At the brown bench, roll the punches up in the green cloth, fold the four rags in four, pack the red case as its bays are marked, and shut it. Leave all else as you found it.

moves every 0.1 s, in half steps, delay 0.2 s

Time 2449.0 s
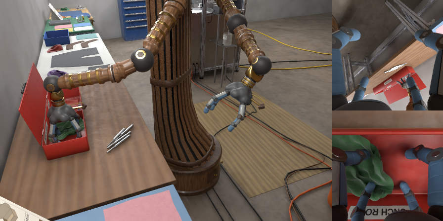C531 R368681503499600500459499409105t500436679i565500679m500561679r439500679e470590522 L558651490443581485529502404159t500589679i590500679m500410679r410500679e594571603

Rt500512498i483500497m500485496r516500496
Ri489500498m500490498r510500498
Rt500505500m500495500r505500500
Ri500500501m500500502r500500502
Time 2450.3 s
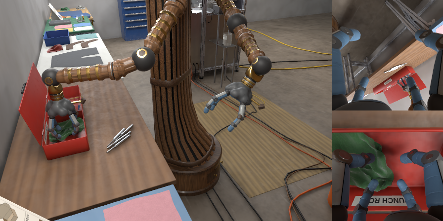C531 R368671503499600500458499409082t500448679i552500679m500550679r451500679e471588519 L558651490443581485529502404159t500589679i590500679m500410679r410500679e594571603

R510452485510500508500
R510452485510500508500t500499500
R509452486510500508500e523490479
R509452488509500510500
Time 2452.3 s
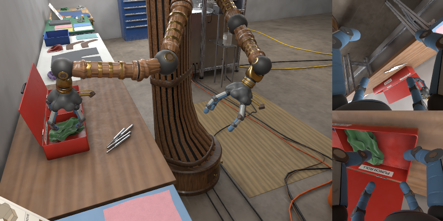C531 R382644483472593525459513410101t500440679i560500679m500560679r440500679e496589508 L558651490443581485529502404159t500589679i590500679m500410679r410500679e594572603

hold
hold
R499498502
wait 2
R492502510t500503500i497500500m500497500r503500500e491490496
R487506517503502499500t500504499i493500499m500494499r506500499
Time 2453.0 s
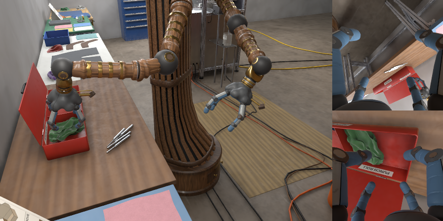C531 R382644483472593525459513410101t500440679i560500679m500560679r440500679e496589508 L558651490443581485529502404159t500589679i590500679m500410679r410500679e594572603

R484506520503502497500t500502500i497500500m500498500r502500500
R484506520503502497500t500505500i495500500m500495500r505500500
R484506520
R487506519503500499500t500505500i495500500m500496500r504500500
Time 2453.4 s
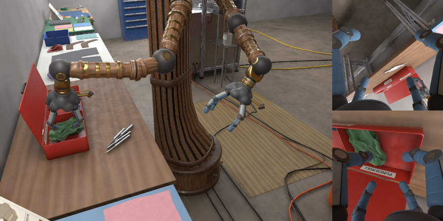C531 R380645486474593527458515410094t500443679i556500679m500557678r444500678e494588508 L558651490443581485529502404159t500589679i590500679m500410679r410500679e594571603

R486506520503500497500t500501500
R487506519503502497500t500506498i490500497m500490498r509500498
R485506518503502499500t500502500i498500500m500499500r501500500
R484506520503502499500t500503501i496500501m500496501r504500501
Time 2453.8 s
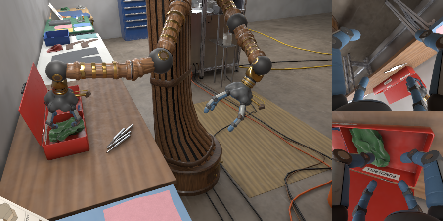C531 R377647490476592530458518411085t500448679i551500679m500552679r448500678e490587509 L558651490443581485529502404159t500589679i590500679m500410679r410500679e594571603

R486506520503500497500t500502501m500498501r502500501
R487506519503500497500t500504500i496500500m500496500r504500500
R484506520503502499500t500505500i496500500m500495500r505500500
R485508518503502499500t500503499i495500498m500496499r504500499
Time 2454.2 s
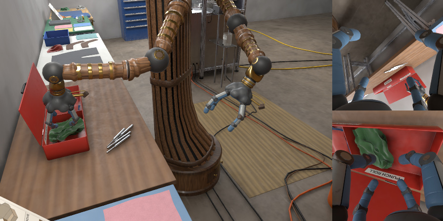C531 R374648493477592532458521412075t500452679i546500679m500547679r453500679e486587510 L558651490443581485529502404159t500589679i590500679m500410679r410500679e594571603

R487508519503500497500t500509497i485500495m500486496r514500496
R487508519503500497500t500504500i498500500m500497500r503500500
R489520513504502500500t500505499i493500498m500493498r507500498
R492530510506502500500t500497502i505500503m500504502r496500502
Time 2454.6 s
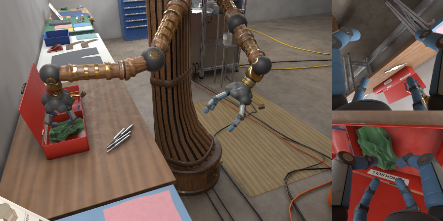C531 R371650496479591535457523413064t500458678i539500677m500541678r459500677e482586512 L558651490443581485529502404159t500589679i590500679m500410679r410500679e594571603

R493536506507502498500t500501500i497500500m500497500r503500500
R494538504507502498500t500507497i489500496m500489496r511500496
R493538506507502498500t500500501i503500501m500503501r497500501
R493536506507502498500m500506502
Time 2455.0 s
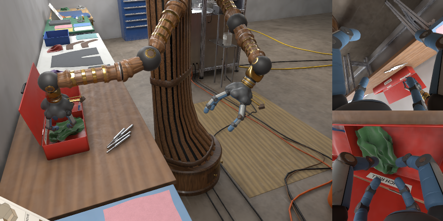C531 R369657498481590540456529415057t500461678i536500678m500537678r463500677e478586514 L558651490443581485529502404159t500589679i590500679m500410679r410500679e594571603

R493536506507502498500
R493534506506502500500
R496528505
R500520504
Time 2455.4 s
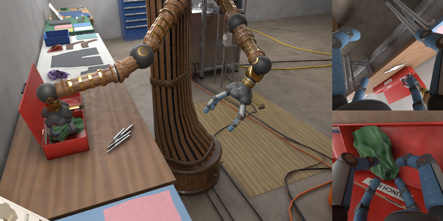C531 R368666499483587546455535418060t500460679i539500679m500540678r460500678e470584517 L558651490443581485529502404159t500589679i590500679m500410679r410500679e594571603

R502510505
hold
hold
R499506504
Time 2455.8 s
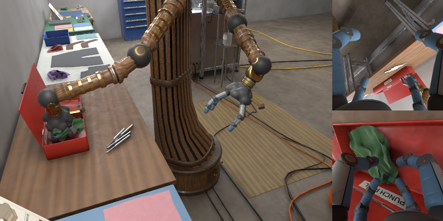C531 R367670499483587547455535418060t500460679i540500679m500540679r459500679e467584518 L558651490443581485529502404159t500589679i590500679m500410679r410500679e594571603

R499516504
R500520506
R500518506
R500518506
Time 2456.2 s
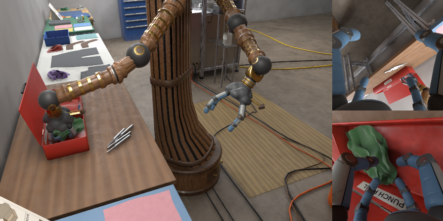C531 R367672499483587547455535418060t500460679i540500679m500540679r459500679e466584519 L558651490443581485529502404159t500589679i590500679m500410679r410500679e594571603

R500516506
R498510510
R496502518
R495498519
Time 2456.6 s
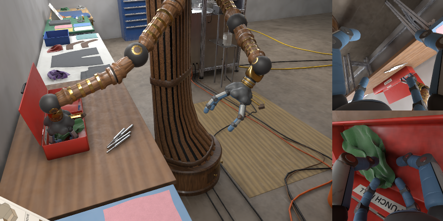C531 R367677500482587547455535418061t500460679i540500679m500540679r459500679e464584521 L558651490443581485529502404159t500589679i590500679m500410679r410500679e594571603

R497496520
R497496520
R495498519
R495500519
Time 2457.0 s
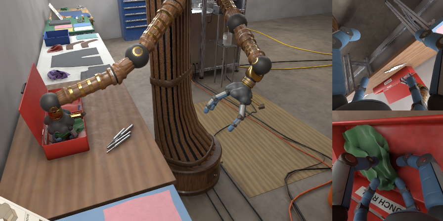C531 R366677503482587547455535418061t500460679i540500679m500540679r459500679e464585521 L558651490443581485529502404159t500589679i590500679m500410679r410500679e594571603

R495498519
R495498519
R495498519e492494499
R495498519e492494499
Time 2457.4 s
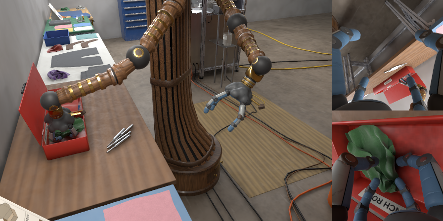C531 R364677507483587547455535418061t500460679i540500679m500540679r459500679e465587522 L558651490443581485529502404159t500589679i590500679m500410679r410500679e594571603

R496496518e490500503
R495498519e491502507
R495498519e490500505
R495498519
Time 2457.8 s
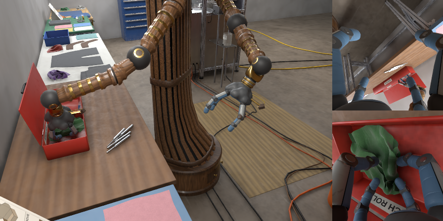C531 R363677510483587547455535418061t500460679i540500679m500540679r459500679e466588522 L558651490443581485529502404159t500589679i590500679m500410679r410500679e594571603

R495498519
R495498519
R495498519
R495500519
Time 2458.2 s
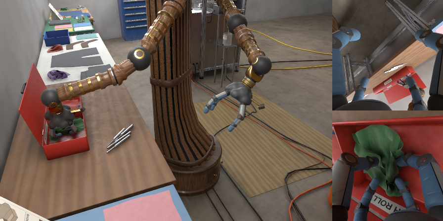C531 R362677514482587547455535418061t500460679i540500679m500540679r459500679e466589523 L558651490443581485529502404159t500589679i590500679m500410679r410500679e594571603

R496500518
R497498514
hold
hold
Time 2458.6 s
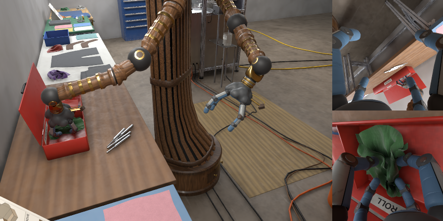C531 R361677517483587547455535418061t500460679i540500679m500540679r459500679e466590524 L558651490443581485529502404159t500589679i590500679m500410679r410500679e594571603

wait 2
R499500502
R499502502
R501502503
R500502504i501500500
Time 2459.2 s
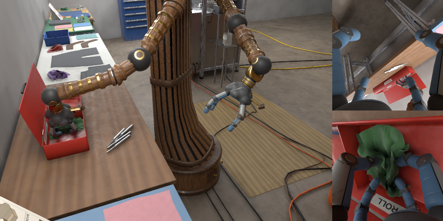C531 R360677517482587547455535418061t500460679i540500679m500540679r459500679e466590524 L558651490443581485529502404159t500589679i590500679m500410679r410500679e594571603

Ri501500500
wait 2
R503500499i502500501
R505500493
R506500489m500501501
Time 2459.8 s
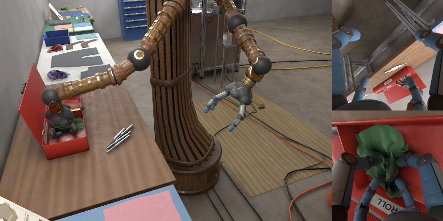C531 R361677517483587547455535418060t500460679i540500678m500540678r459500679e466590525 L558651490443581485529502404159t500589679i590500679m500410679r410500679e594571603

R507500488i503501501
R506500489m501502501
R506500489
R508500490i504502501
